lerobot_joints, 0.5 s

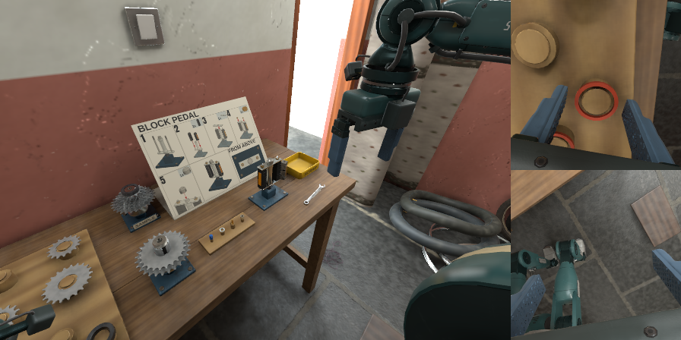R joints -6 116 27 117 -58 95 -144, 335 -344 304, 0 0 -100, 0 -100 0, 110. L joints 101 64 -123 128 -102 69 -23, 338 260 35, 1 1 -100, -100 -3 -1, 57. Torso joints 363. Base. Camera 110 -37 509, 75 -34 -56, -41 -91 0
{"right_j1.pos": -6.0, "right_j2.pos": 115.7, "right_j3.pos": 26.6, "right_j4.pos": 116.9, "right_j5.pos": -58.3, "right_j6.pos": 94.6, "right_j7.pos": -144.3, "right_grip.pos": 100, "left_j1.pos": 101.0, "left_j2.pos": 64.0, "left_j3.pos": -123.4, "left_j4.pos": 128.1, "left_j5.pos": -101.8, "left_j6.pos": 69.1, "left_j7.pos": -23.3, "left_grip.pos": 52, "t1.pos": 362.8, "forward.pos": 0.0, "left.pos": 0.0, "turn_left.pos": 0.0}

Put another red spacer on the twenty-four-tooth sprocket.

{"right_j1.pos": -6.0, "right_j2.pos": 115.7, "right_j3.pos": 26.6, "right_j4.pos": 116.9, "right_j5.pos": -58.3, "right_j6.pos": 94.6, "right_j7.pos": -144.3, "right_grip.pos": 100, "left_j1.pos": 100.9, "left_j2.pos": 64.0, "left_j3.pos": -123.4, "left_j4.pos": 128.1, "left_j5.pos": -101.9, "left_j6.pos": 69.1, "left_j7.pos": -23.3, "left_grip.pos": 28, "t1.pos": 362.7, "forward.pos": -0.1, "left.pos": 0.1, "turn_left.pos": 0.0}
